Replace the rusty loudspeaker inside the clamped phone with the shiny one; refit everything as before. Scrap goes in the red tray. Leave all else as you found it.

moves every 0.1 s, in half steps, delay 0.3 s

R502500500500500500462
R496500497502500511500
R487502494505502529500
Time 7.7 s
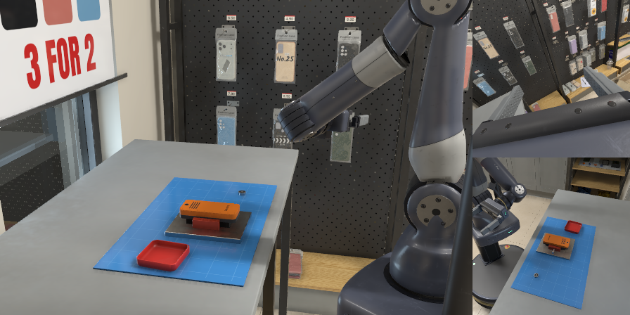C518 R565569538555516582583501444110e586499466

R475506490508504550500
R466510488511508567500
R456514482512512581500
R451516479511516589500
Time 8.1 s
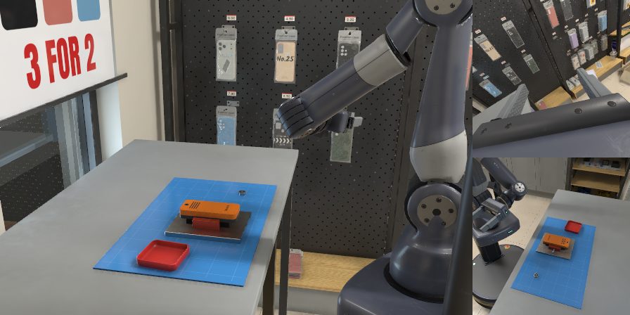C518 R562570537552524582580520443081e588499464

R445520478506522594500
R443522476502528594500
R442524474500534591500
R440526473497540589500
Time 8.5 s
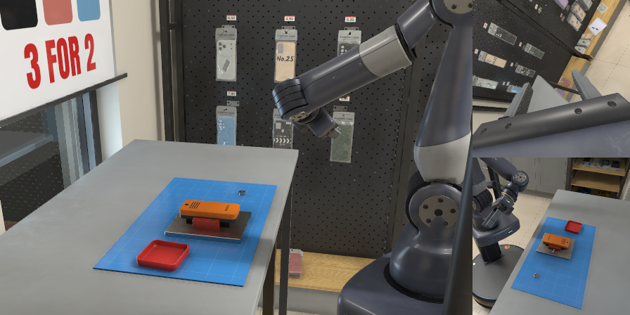C518 R551574533539548579542567439072e594499462

R438528473491544586500
R438530473488548581500
R440532471486554579500
R438532471483560576500
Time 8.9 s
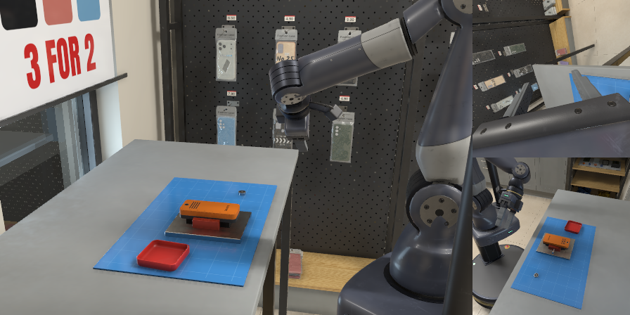C518 R537579527520570569474571435072e595499461

R440532471477562571500
R440534471476566569500
R444534472473568562500
R444532472469572560500
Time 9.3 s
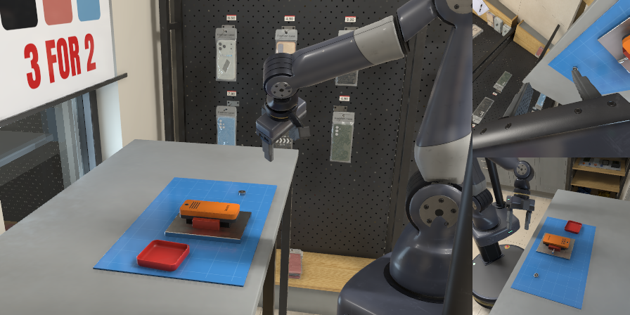C518 R523586520503584553417532455072e592499463

R446532472468574555500
R448532473467576551500
R452530475463576546500
R453530476462578544500
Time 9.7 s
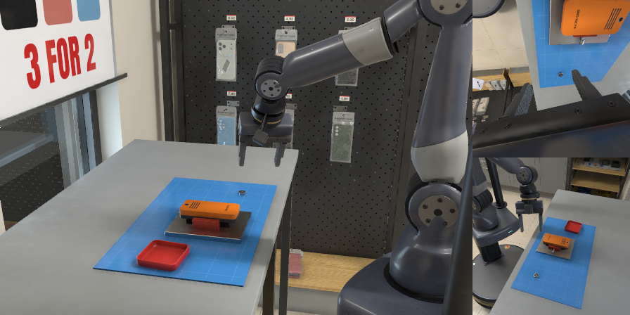C518 R511594514487592537401484506072e587499465

R453528478461580540500
R457528478459580538500
R459526479457582535500
R463524481456580531500
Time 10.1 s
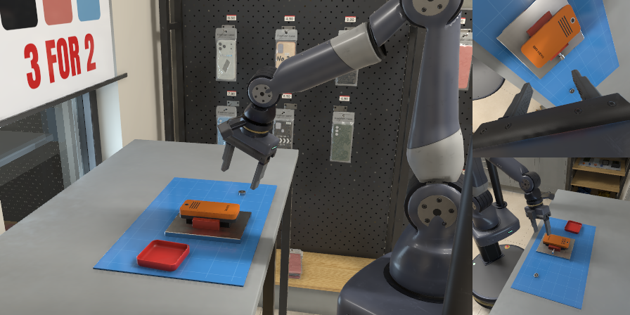C518 R500600509474594522432466565072e581500468

R468520484459574527500
R476516488464564520500
R481512491471550515500
R485510493480536511500
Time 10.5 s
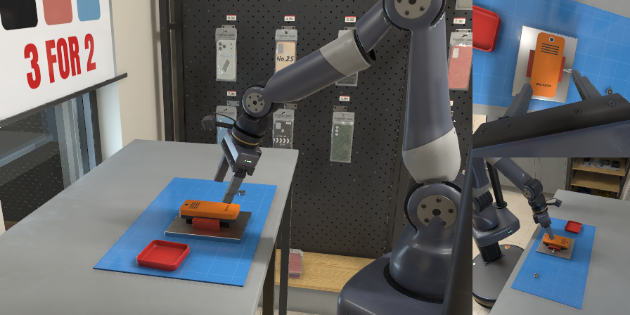C518 R491606505461591512490483598072e575501470

R489508494489520506500
R493506495
R496502497
hold
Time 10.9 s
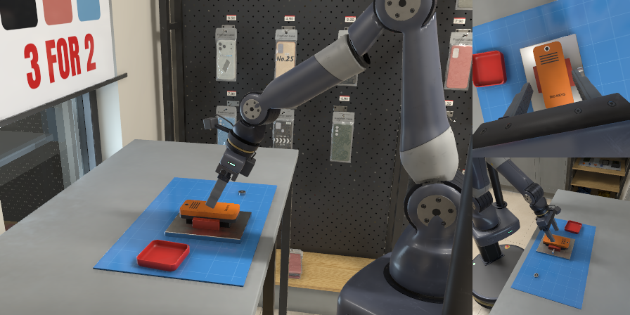C518 R487608503457590509520499598072e572502471

hold
R502500500
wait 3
R504498501
hold
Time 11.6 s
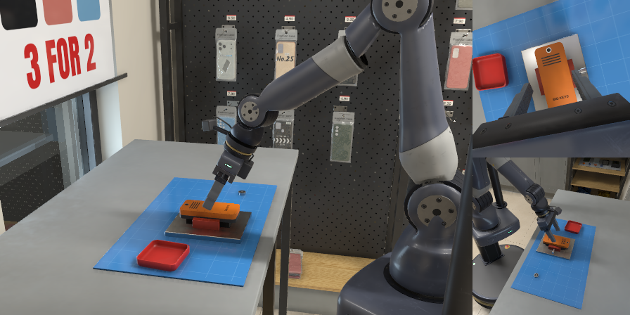C518 R487609503457590509520500598072e572502471

hold
R500500502498500500500
R492504509498502500500
R487510516
R490518512500502502500
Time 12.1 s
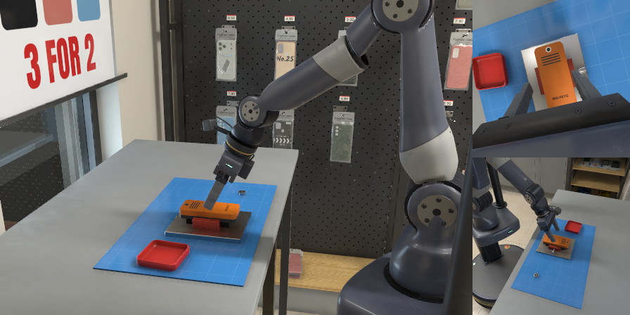C518 R487609503457590509520500598072e572502472

R495524505500502502500
R500522500
R502516500
R502508500
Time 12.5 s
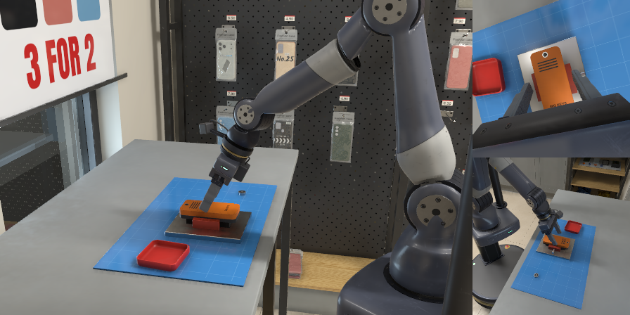C518 R485613505457590509521501598072e567504474

R502502500
hold
R502500500500500500472
hold
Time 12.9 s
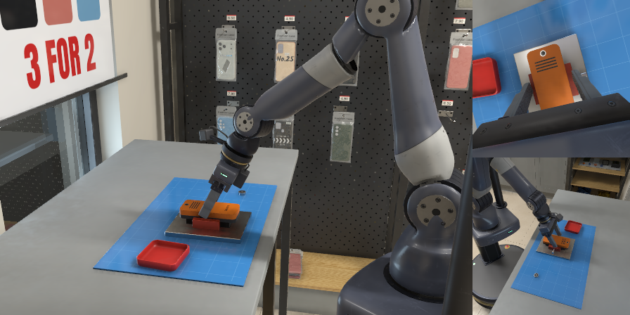C518 R485615505457590509521501598072e566504474

hold
hold
hold
hold
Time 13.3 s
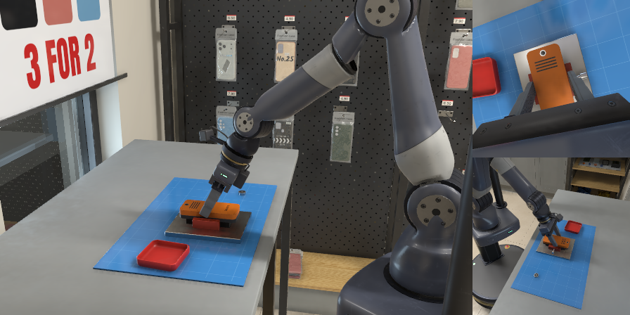C518 R485615505457590509521501598058e566504474

R502498500
R502492500
R504488501
R504482501
R504478501
R502486500
R502488500
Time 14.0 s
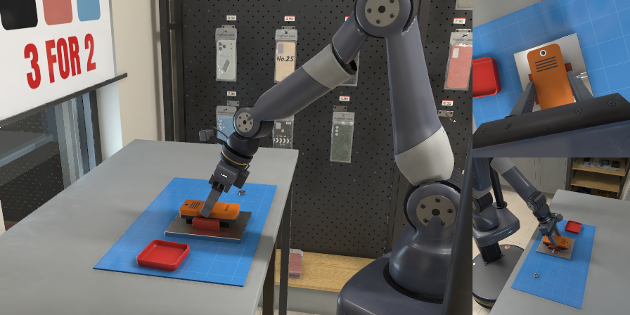C518 R485614505456590509521501598057e567504474

hold
hold
hold
R497494516
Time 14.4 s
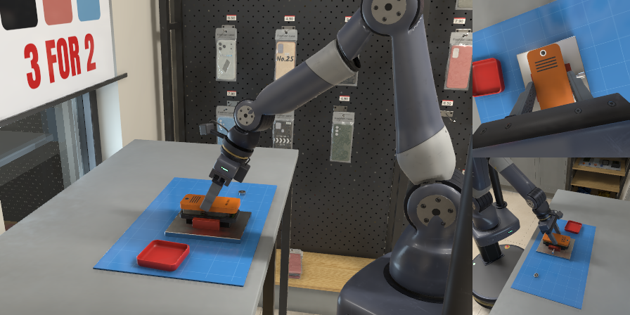C518 R485611505457590509521501598057e569503473

R493488537
R492492559
R489500575
R487512587
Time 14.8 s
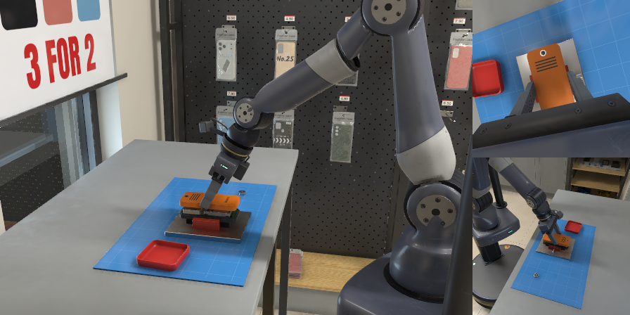C518 R484610509457590509521501598057e568504475

R484520591
R485528585
R488534571
R493540550
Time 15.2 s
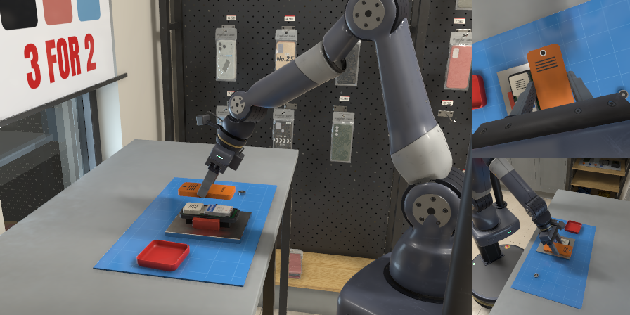C518 R481612527457590509521501598057e562508484

R497538528
R500532512
R501522504
R502514500
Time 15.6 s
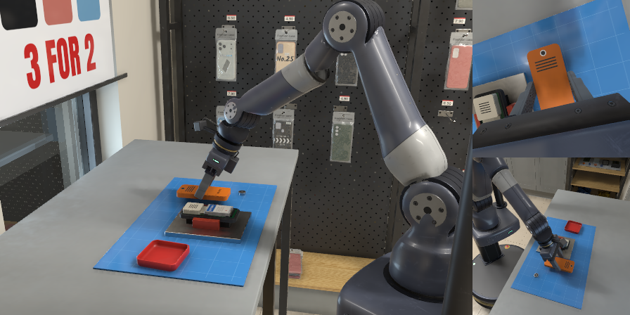C518 R479621538457590509521501598057e555514493

R502506498
R502502498
hold
hold
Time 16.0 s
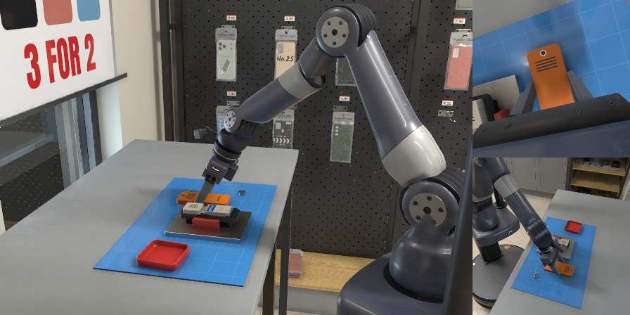C518 R479624539457590509522500598057e554515494

R502502498500500500511
hold
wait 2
R500492500
R500482500
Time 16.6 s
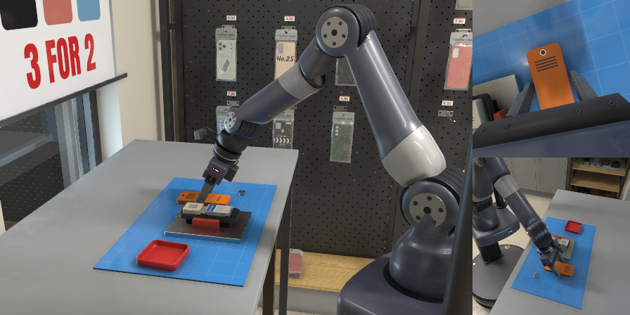C518 R479625539457590509521500598068e553516494

R503468492
R510456479
R517452458500500500484
R526456433
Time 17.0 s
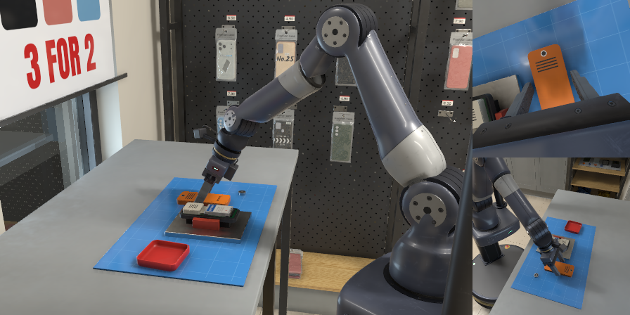C518 R479622539457590509521500598068e555514493

R529464416
R532472408
R531482414
R528490424
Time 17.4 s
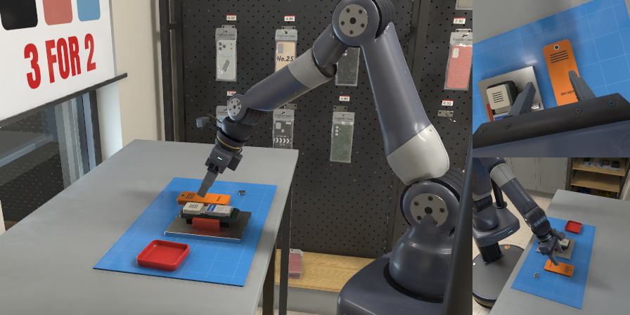C518 R483613527457590509521500598053e564507482

R523494437500500498500
R516496454
R511500471
R506502487498500500500
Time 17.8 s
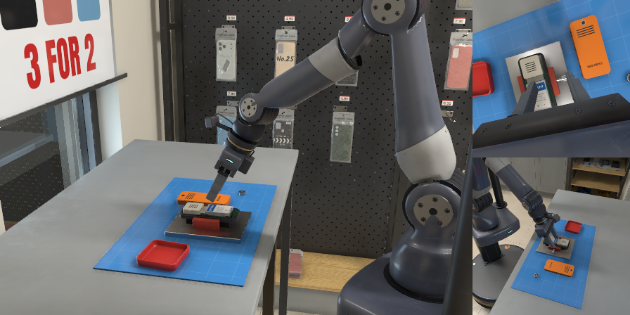C518 R489610509457590509522500598052e572502473

R503502494
hold
hold
hold
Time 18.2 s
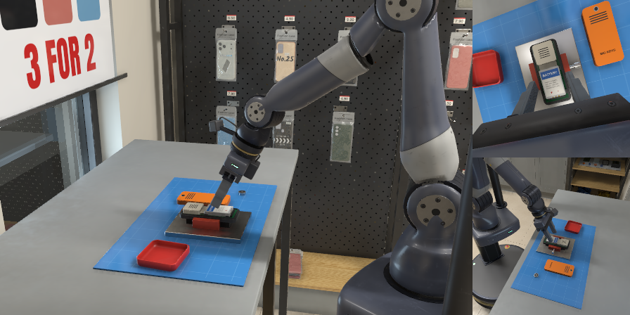C518 R490610504457590509522500598052e574502471

R498510502
R496522501
R496522501
R500516500
R500508500
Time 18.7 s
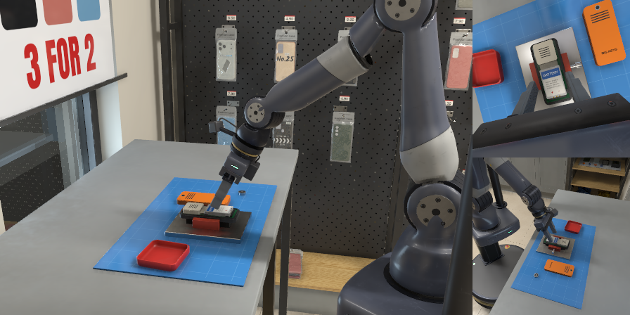C518 R490611504457590509522500598052e571502472

hold
R502500500
R502500500500500500481
hold
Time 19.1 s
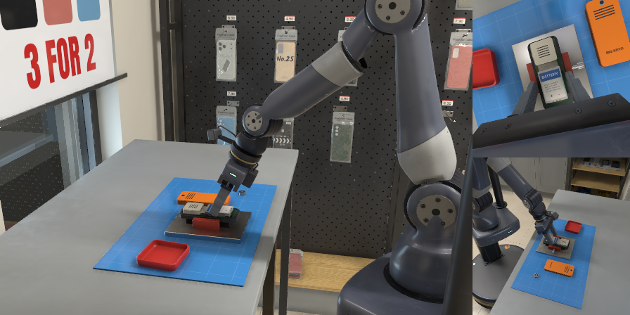C518 R489615504457590509522500598052e570503473

hold
hold
hold
R502494500
